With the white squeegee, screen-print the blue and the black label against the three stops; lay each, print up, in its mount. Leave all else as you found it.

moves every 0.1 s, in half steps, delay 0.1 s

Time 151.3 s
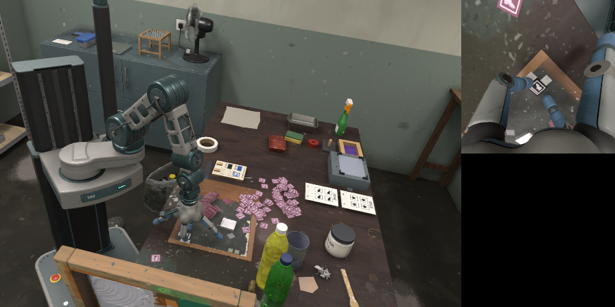C535 R487747466500600500520500598032t500474657i624500638m500526657r376500638e466615480

hold
R501502502t500504500m500496500
Rt500505500m500496500
Rm500496500
Rt500505500m500496500
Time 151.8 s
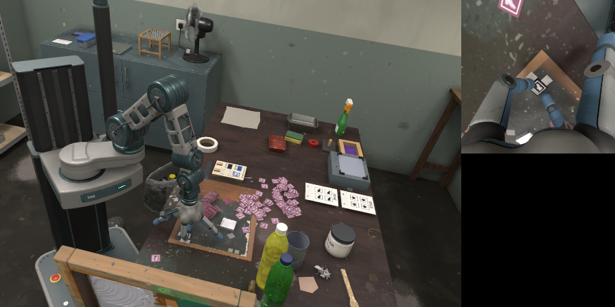C535 R487747466501600499520500598023t500479657i624500638m500521657r376500638e466615480

Rt500505500m500496500
Rt500505500m500496500
Rt500505500m500496500
Rt500505500m500496500
Rt500502499m500498499
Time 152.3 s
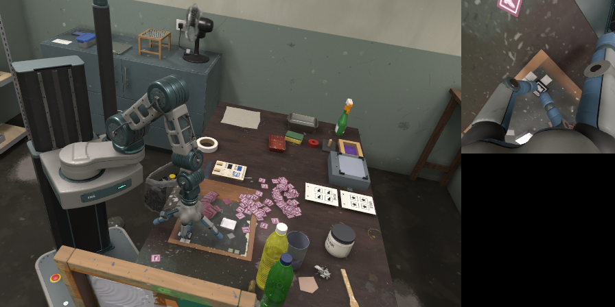C535 R487748466501600500520500598012t500485658i624500638m500516658r376500638e466615480

Rt500503498i498500502m500495497r504500504
Ri496500504r507500506
Rt500503498i495500504
Ri496500504
Ri497500503r504500503
Ri495500504r505500503
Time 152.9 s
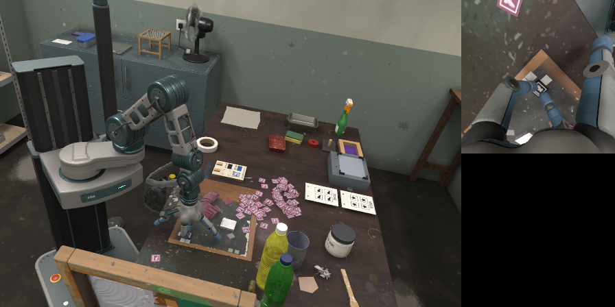C535 R487748467501600500520500598013t500485657i619500643m500516657r383500644e466615480

Ri498500502r505500503
hold
hold
R500488500
R501464502
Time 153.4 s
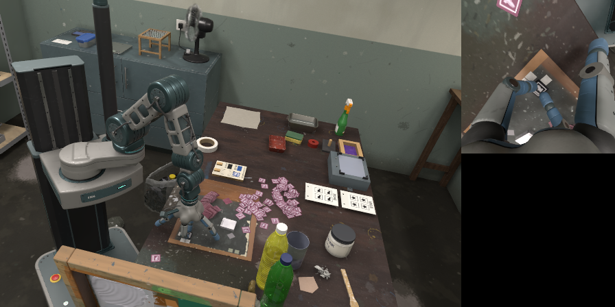C535 R487747467501600500520500598013t500485657i616500645m500516657r388500647e466615480

R508444519
R516438547
R527452574
R535476593
R538494600
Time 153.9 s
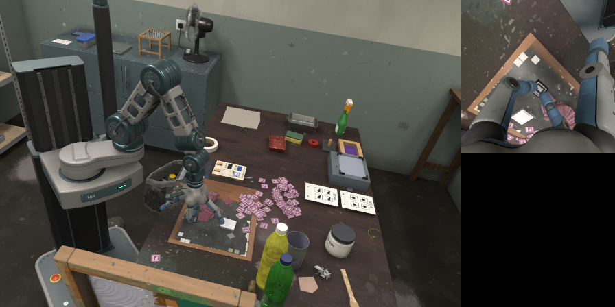C535 R491735478501600500520500598013t500485657i616500645m500516657r388500647e459607491

R540500604
R538500605
R538500605
R538500605
R538500605
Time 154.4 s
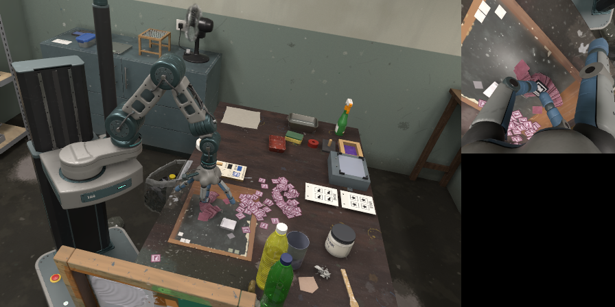C535 R502735506500600500520500598013t500485657i616500645m500516657r388500647e462609509

R539500602e509522562
R539500602502498499500e508524560
R538500605
R540500604
R539500602
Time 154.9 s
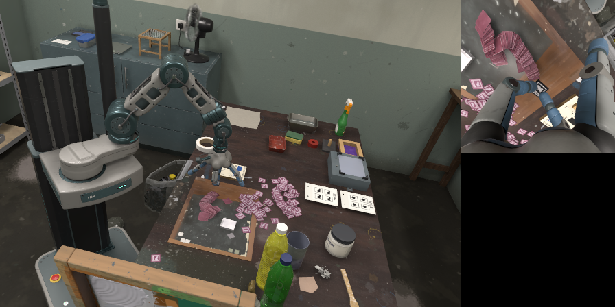C535 R512735533500600500519500598013t500485657i616500645m500516657r388500647e464614525

R537500603
R537504603
R538510600500498500500
R531522581
R518534548
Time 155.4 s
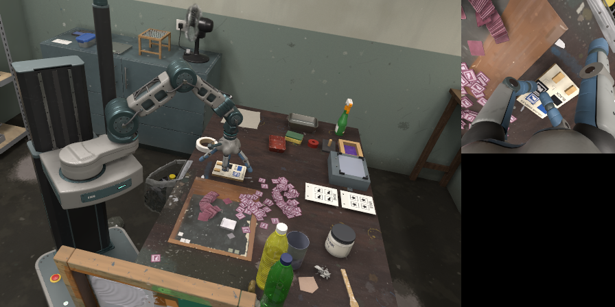C535 R522736560500600499519501598013t500485657i616500645m500516657r388500647e469624539

R508532522
hold
hold
hold
hold
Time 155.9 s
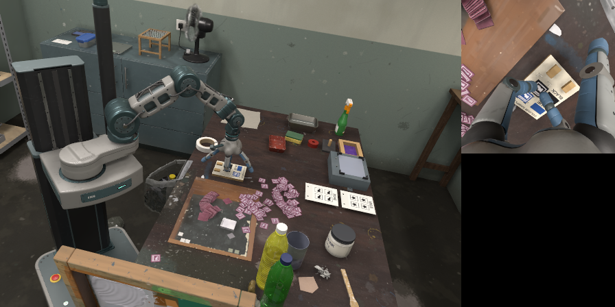C535 R524741565500600500519500598013t500485657i616500645m500516657r388500647e472631543

R497508499
R496516501500502500500
R496516501
R498514501
R499512498
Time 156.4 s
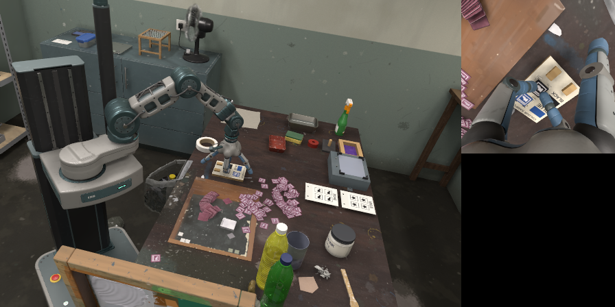C535 R523744565500600500520500598013t500485657i616500645m500516657r388500647e472632543

R502510499
hold
R500502500
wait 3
Rt500502499i501500499m500496498r499500500
Rt500500499i504500497m500499499r495500497
Rt500497500i506500495m500502500r492500494
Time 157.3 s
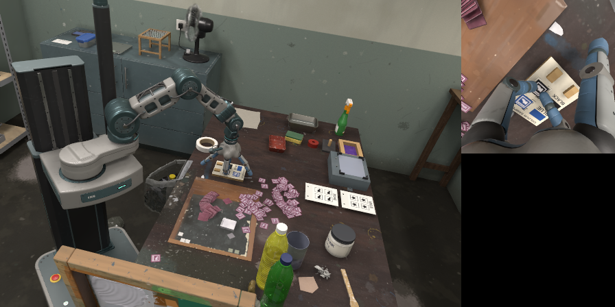C535 R523746565500600500519500598013t500485657i616500645m500516657r388500647e473633543

Rt500496500m500503500r489500491
Ri505500495
Ri503500497r495500496
hold
hold
